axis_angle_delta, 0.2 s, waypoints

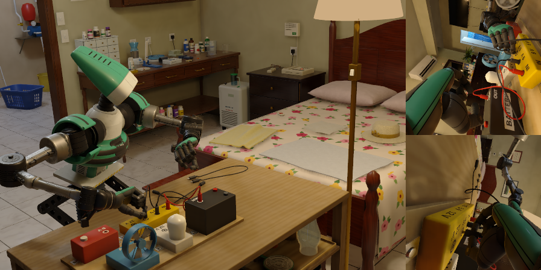R 496 -398 67, 81 28 -51, -30 95 5, 2, tips 17 33 107, 19 55 109, 7 45 63, -10 44 56, -22 42 51. L 580 -221 164, 56 -54 -63, 28 84 -47, 11, tips 18 -28 106, 17 -65 108, 7 -43 74, -10 -40 66, -21 -39 60. Camera 1271 -1707 815, -37 88 -31, 92 38 -5

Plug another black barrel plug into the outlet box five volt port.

right position: 0.0 0.1 -0.3; rotation: 0.31 0.92 0.25 0.2; gripper: 0.0; thumb: 0.4 2.1 -1.3; index: 0.5 -2.1 -1.6; middle: 0.0 0.0 0.0; ring: 0.0 0.0 0.0; little: 0.0 0.0 0.0
left position: 0.0 0.0 0.0; thumb: 0.0 0.1 0.0; index: 0.0 -0.1 0.0; middle: 0.0 0.0 0.0; ring: 0.0 0.0 0.0; little: 0.0 0.0 0.0
